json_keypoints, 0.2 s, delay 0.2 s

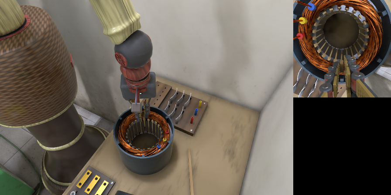R 414 -334 157, 4 10 -99, -96 28 -1, 9. Camera 335 -710 684, 16 63 -76, 95 -29 -4
{"arm": {"points": [409.1, -345.4, 276.3, 428.2, -337.7, 157.2, 400.5, -329.4, 156.7]}}

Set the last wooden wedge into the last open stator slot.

{"arm": {"points": [408.4, -344.8, 275.9, 433.1, -338.8, 156.8, 393.8, -327.1, 156.3]}}
